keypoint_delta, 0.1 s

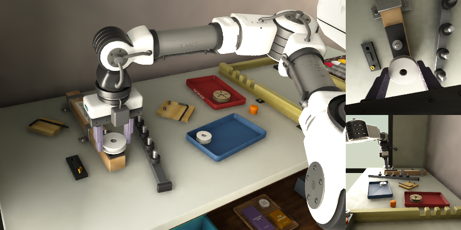R -104 434 582, -4 99 9, 86 -1 51, 55. Camera 505, 3 52 85, 100 -6 0

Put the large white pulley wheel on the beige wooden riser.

R495504509514502487504502481
